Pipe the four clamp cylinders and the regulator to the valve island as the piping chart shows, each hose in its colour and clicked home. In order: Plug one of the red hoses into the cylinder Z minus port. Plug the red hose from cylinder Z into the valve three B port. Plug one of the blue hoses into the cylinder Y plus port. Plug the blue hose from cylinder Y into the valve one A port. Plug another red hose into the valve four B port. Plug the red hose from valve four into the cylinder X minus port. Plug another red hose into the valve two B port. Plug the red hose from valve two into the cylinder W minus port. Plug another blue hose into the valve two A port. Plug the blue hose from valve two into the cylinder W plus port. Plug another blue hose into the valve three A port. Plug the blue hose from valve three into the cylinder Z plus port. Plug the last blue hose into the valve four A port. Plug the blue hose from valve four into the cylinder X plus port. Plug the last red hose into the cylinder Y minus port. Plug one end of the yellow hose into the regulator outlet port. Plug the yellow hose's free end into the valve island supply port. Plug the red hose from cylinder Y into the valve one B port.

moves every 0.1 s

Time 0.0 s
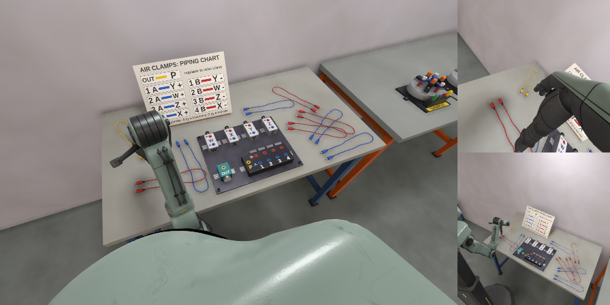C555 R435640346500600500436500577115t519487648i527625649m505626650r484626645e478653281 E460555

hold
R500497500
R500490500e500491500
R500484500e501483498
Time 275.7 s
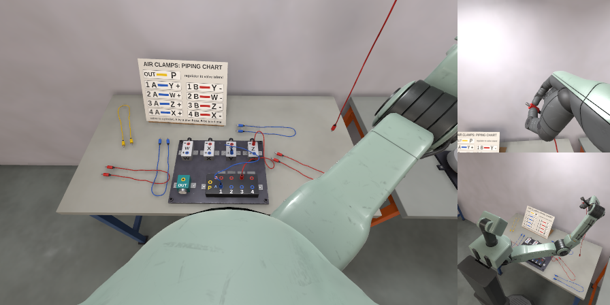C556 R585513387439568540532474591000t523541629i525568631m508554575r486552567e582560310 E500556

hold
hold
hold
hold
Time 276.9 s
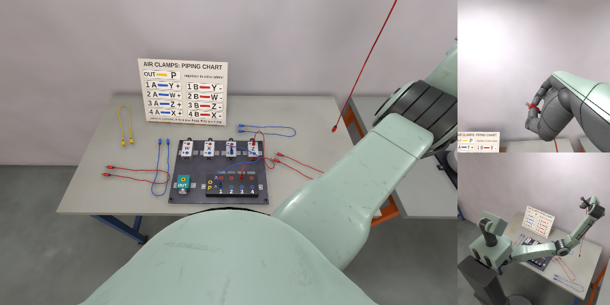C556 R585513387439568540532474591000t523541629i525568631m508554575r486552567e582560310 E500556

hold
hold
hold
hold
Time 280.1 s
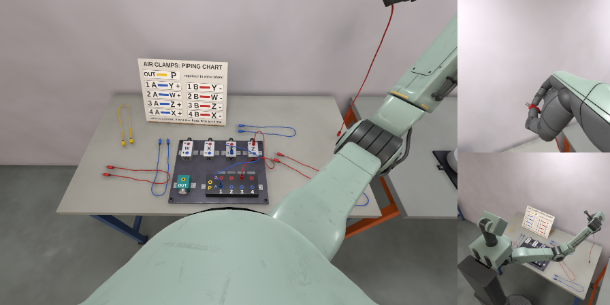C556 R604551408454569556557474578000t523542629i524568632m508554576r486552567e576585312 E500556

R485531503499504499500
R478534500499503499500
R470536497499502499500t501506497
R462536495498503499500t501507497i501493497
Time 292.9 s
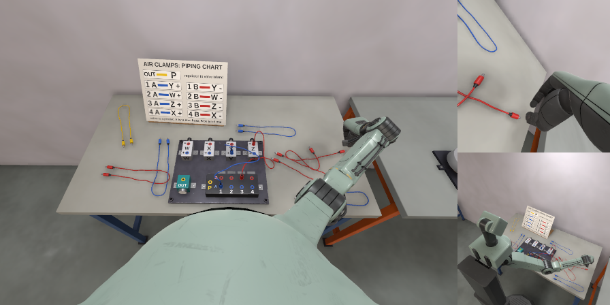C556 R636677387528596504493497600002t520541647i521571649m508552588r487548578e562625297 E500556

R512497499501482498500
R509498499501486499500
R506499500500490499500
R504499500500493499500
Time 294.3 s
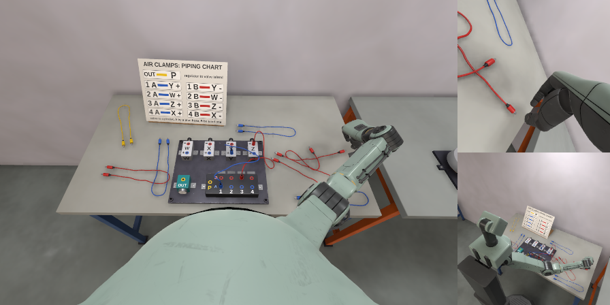C556 R639680387541590515472497596009t520536649i521576650m508552589r487548579e561628294 E500556

R490520498507501478500
R490522497507500476500
R491522497506500477500
R492521498505501481500
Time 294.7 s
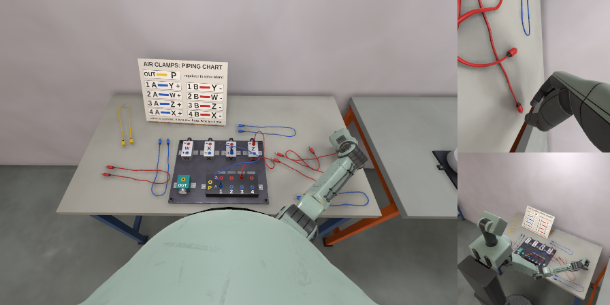C556 R636689386571567523472497596009t520536649i521576650m508552589r487548579e546643285 E500556

R494520499505501484500
R496518499504500489500
R498514499502500493500
R500509499501500495500
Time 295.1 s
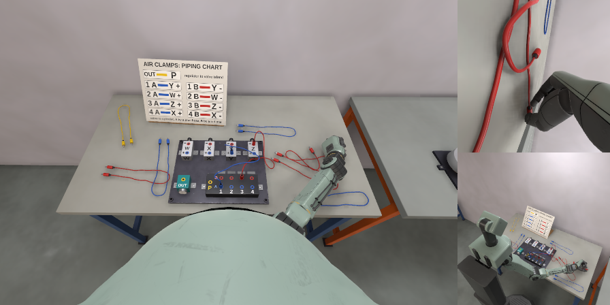C556 R635696386581552525472497596009t520536649i521576650m508552589r487548579e540647282 E500556

R500505499
R499504499t501499500
hold
hold
hold
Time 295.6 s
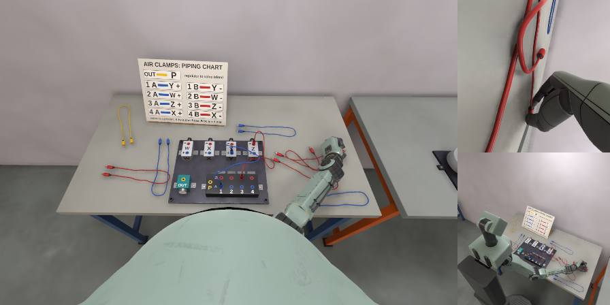C556 R635696386583550526472497596009t518536649i521577650m508552589r487548579e540648282 E500556

Rt501501500i500498500
Rt501505500i501494500
hold
R500504500t501505500i501492499
Rt500505500i501491499
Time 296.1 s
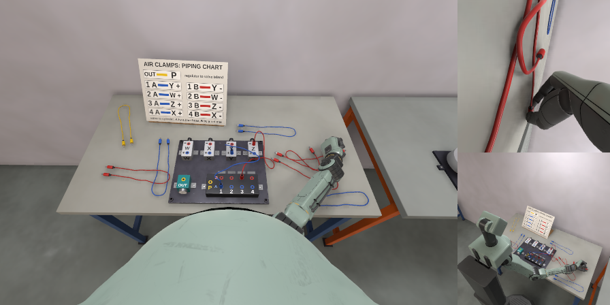C556 R635696386583549526472497596003t519541649i521573651m508552589r487548579e540648282 E500556

hold
Rt500502500i501492499
Rt501506498i501490497m500500499
Rt502514495i503483494m500500496r500500497
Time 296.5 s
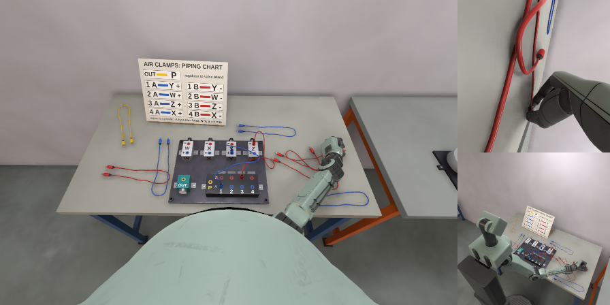C556 R635696386583549526472497596000t519543649i521571651m508552589r487548579e540648282 E500556

Rt503520492i504477490r500500496
Ri504477491m500500496
Rt502519493i504476491m500500496r500500497
R500504498m500500496r500500497
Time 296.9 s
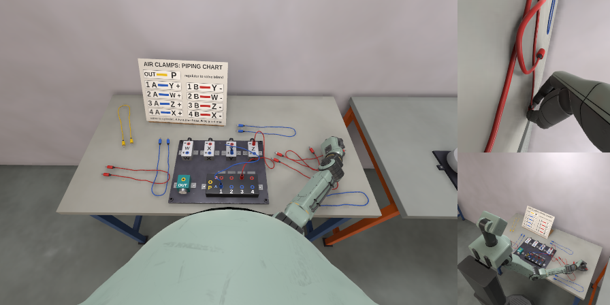C556 R635696386583549526472497596000t519544648i521571651m508553583r487549575e540648282 E500556

R500501498m500500496r500500497
R500496499m500500496r500501497
R500487500r500501497
R500480500t502514496i503483494m500500497r500501497
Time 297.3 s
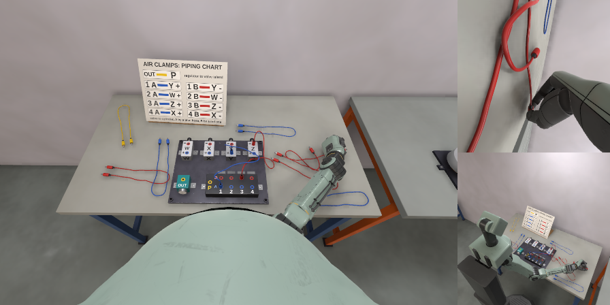C556 R634692386583550526472497596000t519544648i521570651m508553579r487550571e539648281 E500556

R500482499t501508498i502488496m500500497r500501497
R500487500m500501497
R500493500t501510497r500501498
Ri502489497r500502499
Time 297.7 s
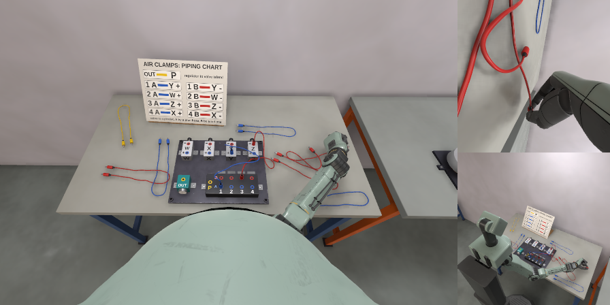C556 R634687386582550526472497596000t519542649i521569651m508554576r487551568e539649281 E500556

hold
hold
hold
R499499498
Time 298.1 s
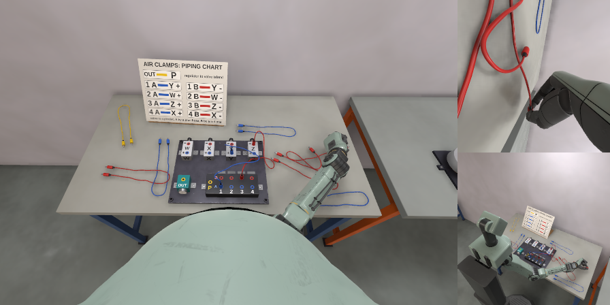C556 R634687385582550526472497596000t519542649i522570651m508554576r487552568e539649281 E500556

R498498494t502511497i502488496
R495497489499500502500
R493495484499500503500
R490494479498500504500t501512497
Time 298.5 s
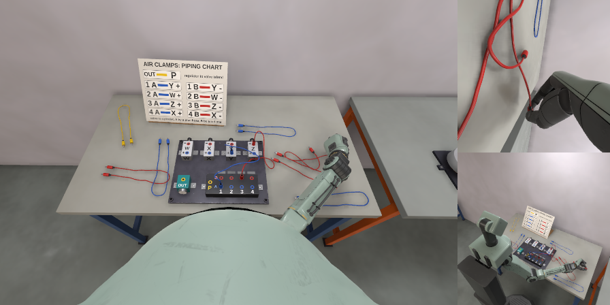C556 R632686380581553525472498596000t520542649i522569651m508554576r487552568e536651277 E500556

R488492476498500505500t501514495i501486495
R486490474498501507500t502517494i502484494
R483490473497502508500t502519493i503482493
R481489475497503509500t503521493i504479492
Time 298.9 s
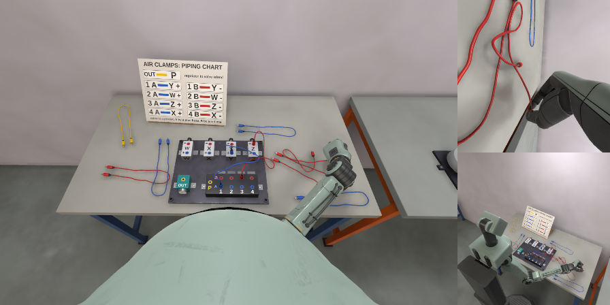C556 R624682368575562522473498596000t520543648i522569651m508554576r487552568e531655270 E500556

R479488476497504510500t503522492i504477491
R477487479497504512500t503523491i504476490
R475486482497504513500
R474484488496504513500
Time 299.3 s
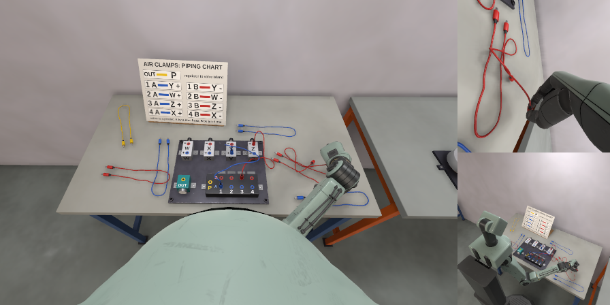C556 R613676359564575515479498598000t520544648i525569651m508554576r487552568e527657266 E500556

R472484493496504514500
R471483498496504516500
R470482502497503516500
R469481504497503516500t506522493
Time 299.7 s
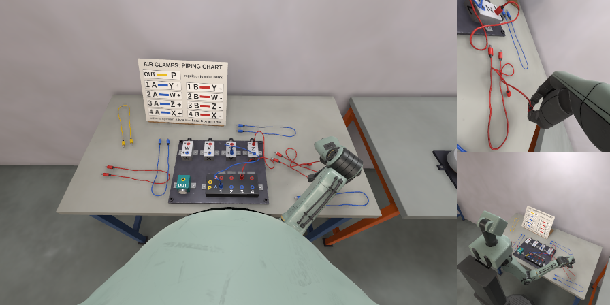C556 R600669357546588509485498599000t516545647i526569651m508554576r487552568e528656268 E500556

R469481505496503517500
R469481506497503517500t508521493
R469482506497503517500
R468484504497502517500t509521492i500475489
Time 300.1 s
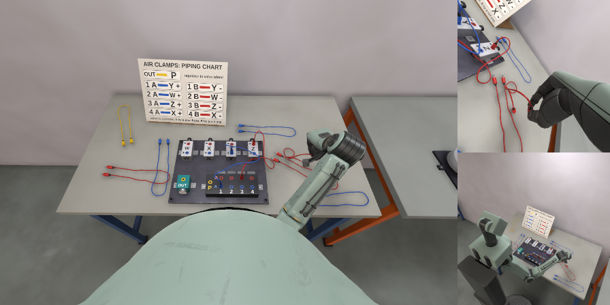C556 R585662359523597503489500599000t517545648i526569651m508554576r487552568e531653275 E500556

R468485502498502516500
R467488501498501515500t510521492
R466491499498499514500
R465494497499498513500
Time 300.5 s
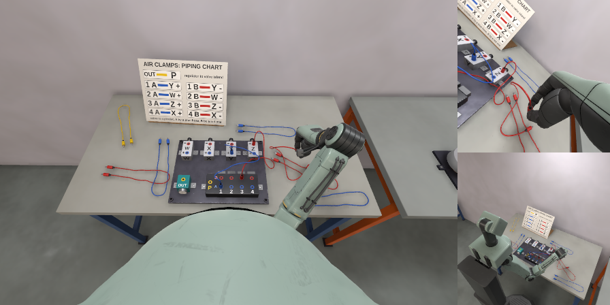C556 R569657359502600500490500599000t519544648i525569651m508554576r487552568e532652277 E500556

R464497495499498512500
R464498494498497512500
R464497494498497512500t509522492i501476490
R464498494499497512500
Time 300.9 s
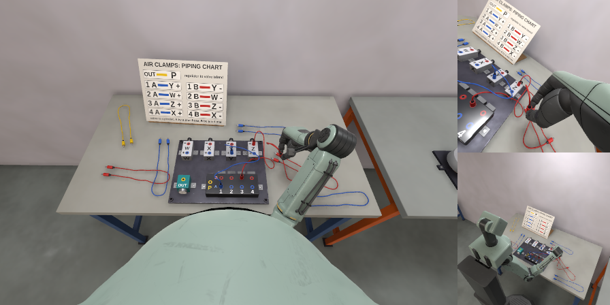C556 R552656356485599498486500599000t524548647i522563649m508554576r487552568e529654276 E500556

R465499494498497512500
R465499495498497512500t497517493
R465500495498497511500t497517493
R473502496498497509500t495498502i499503502m500499514r500496512
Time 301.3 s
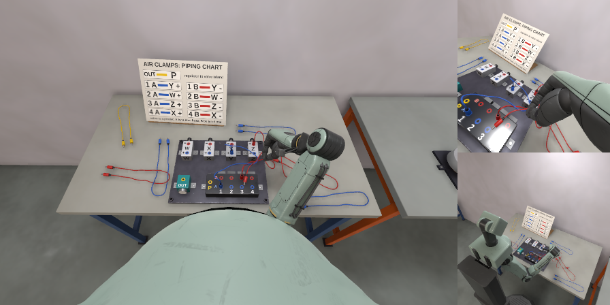C556 R536656353470595494482500598000t523549647i523562649m508554576r487552568e525656273 E500556

R488501498t497500502i500501502
Rt497501501i500499501
Rt499504499i501495499
R500500500t500514495i502486495m500500497r500501498
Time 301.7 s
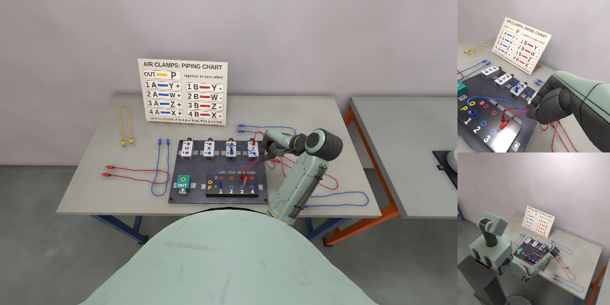C556 R535656353467594493481500598000t520548649i522564651m508553590r487548579e524656273 E500556

Rt501516494i503484494r500500496
Rt500507498i501493498m500500496
Rt500503499i501497499m500500496r500500497
Rm500500496r500500497
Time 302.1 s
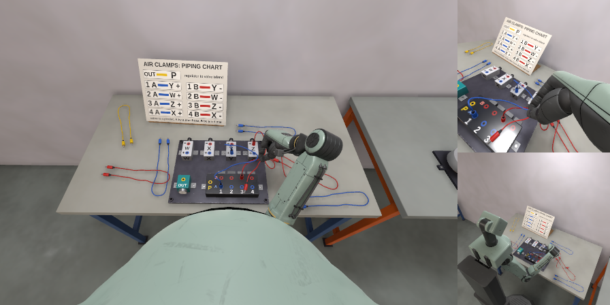C556 R535656353467594493481500598000t520549649i522564651m508553584r487549575e524656273 E500556

Rt500503499m500500496r500501497
Rr500501498
Ri500497499m500500499
hold
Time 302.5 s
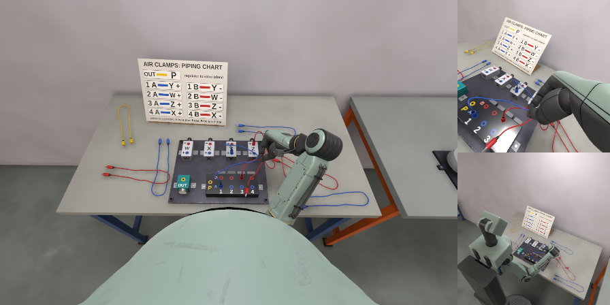C556 R535656353467594493481500598000t520548649i522564651m508553581r487550572e524656273 E500556

Rm500500501
Rt500501499i501499500
Rt499489502i499514503m500500502r500500501
Rt500474503i498533503m500500503r500500502
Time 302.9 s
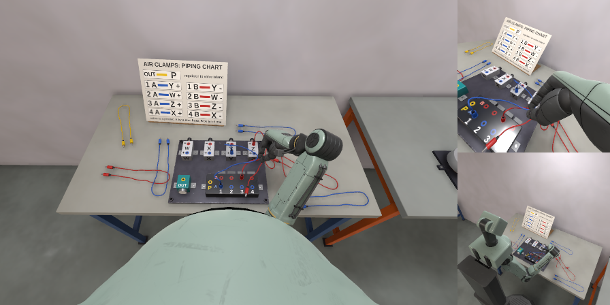C556 R535656353467594493481500598000t519544649i522571652m508553583r487550573e524656273 E500556

Rt500451502i497548500m500500506r500499505
Rt501449497i499544496m500500506r500499506
Rt500463495r500499505
Ri500515496
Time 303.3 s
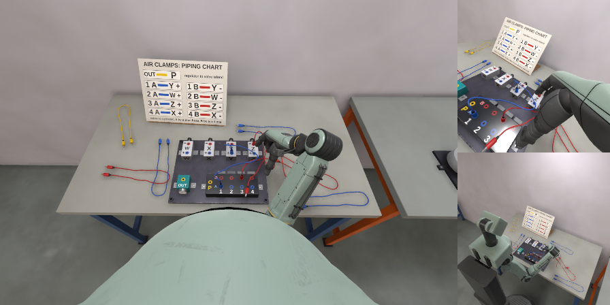C556 R535656353467594493481500598077t520490648i520620650m508553589r487548579e524656273 E500556

hold
hold
hold
R505501501500500499500t500509501i499491501
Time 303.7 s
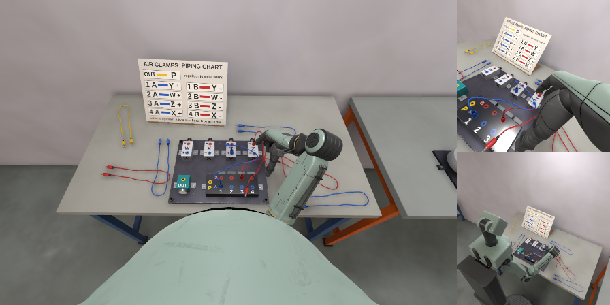C556 R535656353468594493481500598082t519487647i520625648m508553589r487548580e524656273 E500556

R511503503500501498500t500512502i499488502
R518505505501502496500t500514501i500486501
R526505506501503494500t500512500i500489500
R535504508501505494500t500511500i500489500
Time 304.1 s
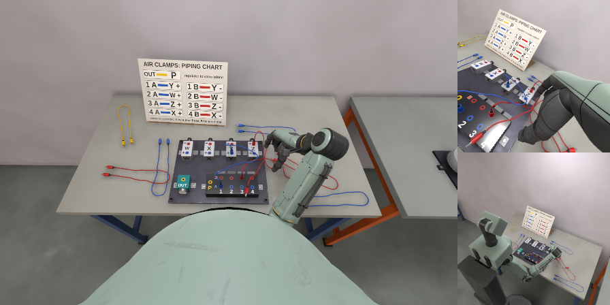C556 R543658355473596495484501599059t520502649i519609650m508553589r487548580e526655274 E500556

R542503510502506493500t500509498i500490495
R547501512501505492500t500510492i500489489
R550499512501504492500t502512484i502490484
R551497513501500492500t502511482i502491485
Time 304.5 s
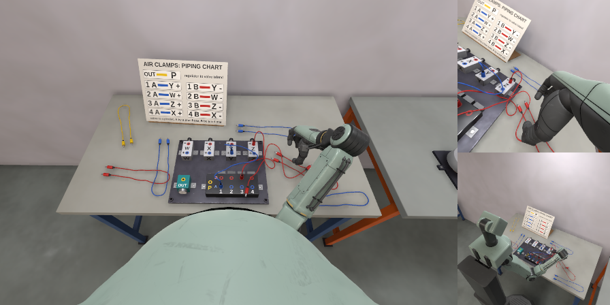C556 R566659360484599498491500600035t521519638i521592636m508553589r487548580e534651278 E500556

R550497513501495492500i502491491
R548500513502490493500t501505494i502490496
R544506511502486493500t501507498
R536511509502485494500t500510500
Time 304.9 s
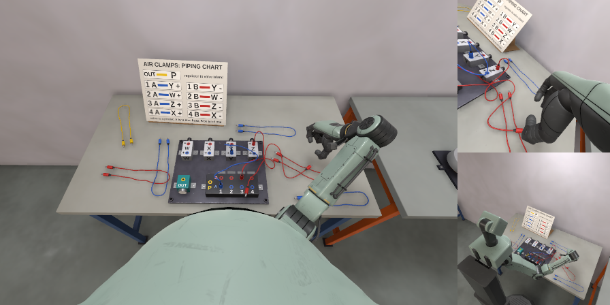C556 R587660366493600498474500597021t522527628i523582630m508553589r487548580e547643286 E500556

R529515508502486495500i500496500
R520519506502488496500t500502500
R514521504501490497500t501500500
R510524502501491498500t500501500
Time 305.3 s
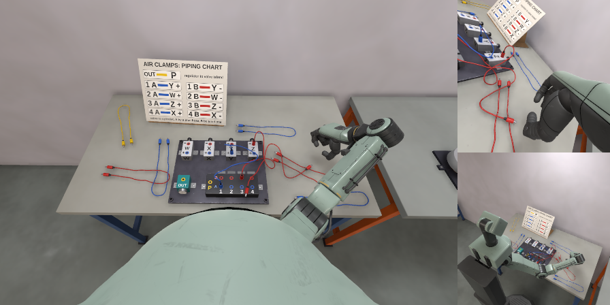C556 R596669368498600499457500590015t522532629i523579630m508553589r487548580e553637289 E500556

R507524502501492499500t500503500
R505524501501493499500t500502499i501497499r500500499
R506522501501494498500t500501500i500499501r500500501
R505519501501495499500t500502499i500498499r500501500
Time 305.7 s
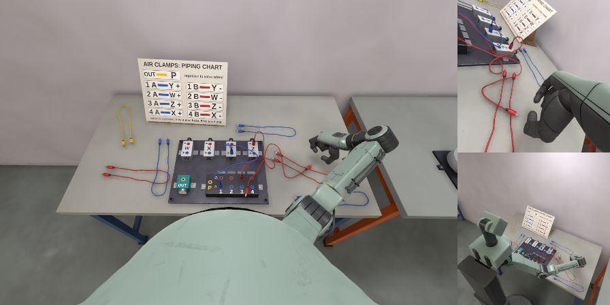C556 R599680369499600500447500585012t522534629i524577630m508553589r487548580e556635290 E500556

R503515501501495499500t500501500i500501500r500500501
R502510500i500501500
R502506501500498499500
R501503500
